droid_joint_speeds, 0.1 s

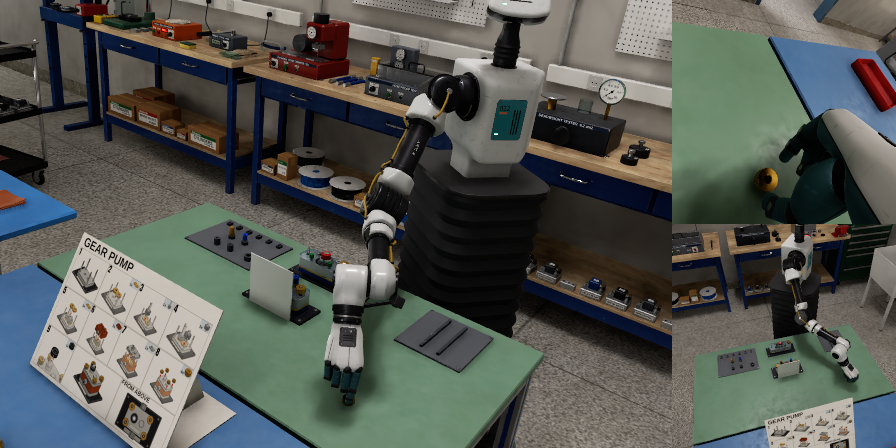R joints 26 31 56 29 -49 -2, 532 -532 38, 0 0 -100, 96 -27 0, 21, tips 15 21 124, 15 72 126, 6 43 74, -10 40 66, -21 39 60. Torso joints 451. Base. Camera 1515 -910 905, -86 28 -43, 26 96 9

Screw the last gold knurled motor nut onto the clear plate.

[0.01, 0.00, -0.01, 0.00, 0.00, 0.00, 0.78, 0.000, 0.000, 0.000, 0.000, 0.000, 0.000, 0.000, 0.000, 0.000, 0.000, 0.000, 0.000, 0.000, 0.000, 0.000, 0.000, 0.000, 0.000, 0.00]
